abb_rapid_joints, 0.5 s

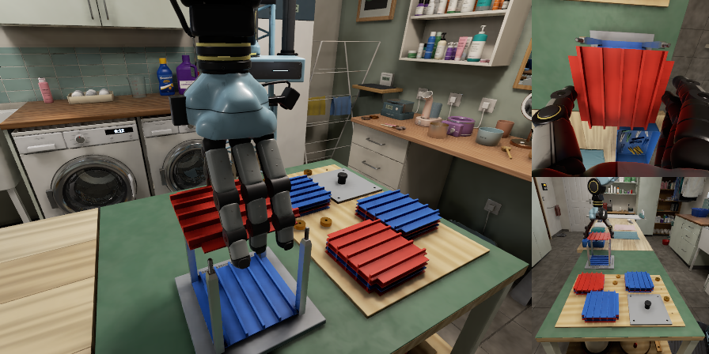R joints 5 53 8 75 -8 52 -19, 872 -3 206, 0 0 -100, 92 39 0, 144, tips 0 -86 176, 30 94 176, 0 82 178, -30 103 174. Torso joints 702. Base. Camera 1213 17 413, -89 7 -44, 7 100 1
MoveAbsJ [4.8,52.7,7.6,75.4,-7.5,52.5,-18.6], vmax, fine, tool0;
g_MoveTo 144.4;
Set_thumb [0.0,-85.6,176.2];
Set_index [30.3,94.0,175.9];
Set_middle [0.0,82.1,178.5];
Set_ring [-30.3,102.5,173.7];
Set_torso [702.2];
Set_base [0.0,0.0,0.0];

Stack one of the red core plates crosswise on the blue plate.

MoveAbsJ [3.9,53.8,7.5,76.4,-7.6,50.4,-17.6], vmax, fine, tool0;
g_MoveTo 129.6;
Set_thumb [0.0,-73.3,179.4];
Set_middle [0.0,63.0,182.1];
Set_ring [-30.3,107.5,170.3];
Set_base [0.1,0.0,0.0];
